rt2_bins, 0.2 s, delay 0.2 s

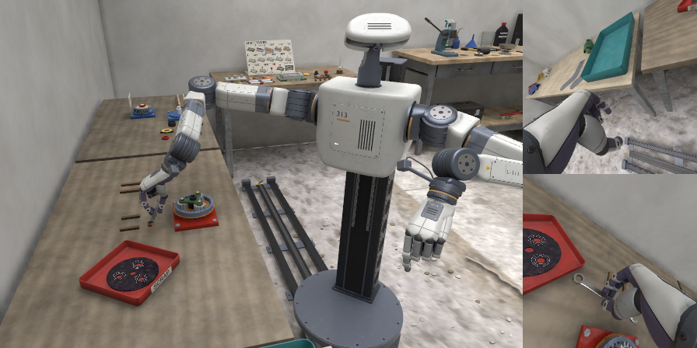R 543 -472 85, 0 0 -100, 55 -83 0, 8, tips 15 36 124, 24 59 125, 7 59 126, -11 43 56, -22 42 51. L 500 270 163, 0 0 -100, -99 17 0, 32, tips 15 -14 124, 15 -79 126, 6 -43 74, -9 -40 66, -21 -39 60. Base. Camera 1263 345 705, -77 -47 -44, -52 86 -1

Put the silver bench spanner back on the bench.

0 121 99 124 127 128 145 255 128 128 128 128 128 128 128 128 128 128 128 128 128 128 128 128 128 128 128 128 128 170 128 128 128 128 128 128 128 128 128 128 128 128 128 128 128 128 128 128
